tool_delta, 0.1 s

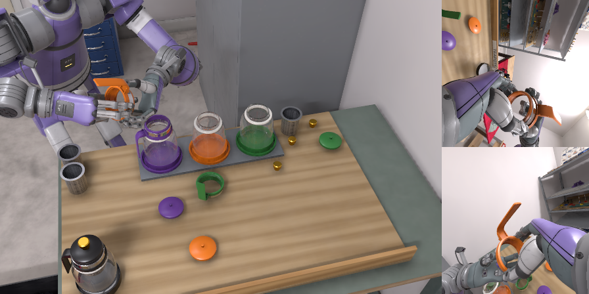R -250 738 808, 63 50 60, 75 -18 -64, 76, tips 15 4 125, 23 95 127, 6 94 125, -10 43 56. L -233 750 824, -65 -47 -60, -20 -66 73, 68, tips 15 -6 125, 25 -89 125, 6 -89 125, -10 -40 61. Base. Camera 1125, 0 74 67, 100 0 0

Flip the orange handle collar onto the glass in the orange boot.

R500500500500500500485t501528498i500494501m500482498r500499501 L500500500500500500485t505445483i497531495m500529493r500500498 B500500500
